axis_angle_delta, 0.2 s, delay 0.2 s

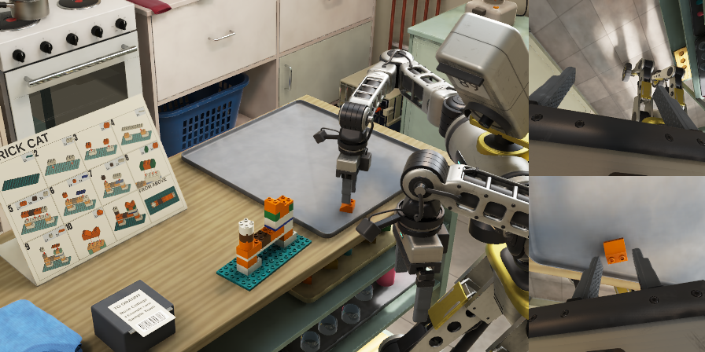R 288 -265 50, 0 -1 -100, -40 -92 0, 43. L 319 377 283, 0 0 -100, 0 -100 0, 110. Base. Camera 631 1316 1081, -7 -85 -52, -100 9 0

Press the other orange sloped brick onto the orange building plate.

right position: 0.0 0.1 -1.6
left position: 0.0 0.0 0.0
base: 0.0 0.0 0.0
